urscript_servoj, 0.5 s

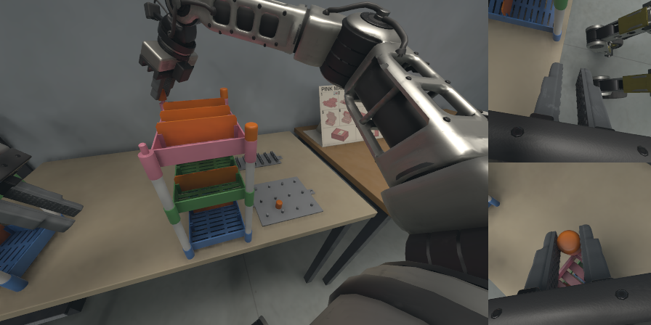R joints 116 29 -95 76 -79 64 14, 603 -81 362, 52 37 -77, 57 -82 0, 21. L joints 99 55 -81 112 126 -78 134, 367 110 266, -14 -56 -82, -97 25 -1, 16. Torso joints 343. Base. Head -30 37. Camera 114 -44 470, 69 -40 -60, -50 -86 0
servoj([2.0227, 0.5148, -1.6653, 1.3274, -1.3749, 1.1127, 0.2434]) # right
rq_move(207) # right
servoj([1.7288, 0.9605, -1.4207, 1.9571, 2.1922, -1.3559, 2.3421]) # left
rq_move(219) # left
set_torso([0.343])
set_base([0.000, 0.000, 0.0000])
set_head([-0.5275, 0.6501])

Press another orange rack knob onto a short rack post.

servoj([1.9949, 0.5316, -1.6794, 1.3668, -1.4057, 1.0744, 0.2648]) # right
rq_move(255) # right
servoj([1.7279, 0.9575, -1.4213, 1.9517, 2.1925, -1.3573, 2.3403]) # left
set_base([0.000, 0.000, -0.0001])
